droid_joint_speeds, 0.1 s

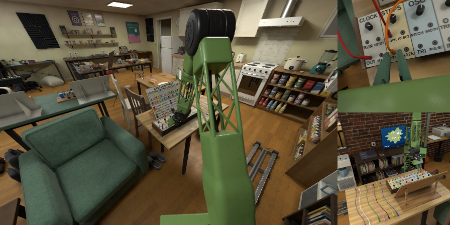R joints -8 32 131 131 22 -158, 753 160 867, 46 35 -82, 60 -80 0, 18. Torso joints 554. Base. Head -2 35. Camera 29 192 1493, 82 -3 -57, -3 -100 0

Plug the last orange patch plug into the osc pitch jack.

[0.06, -0.28, 0.05, -0.70, -0.25, 0.56, 0.83, 0.001, 0.000, 0.000, 0.00, 0.00, 0.00]
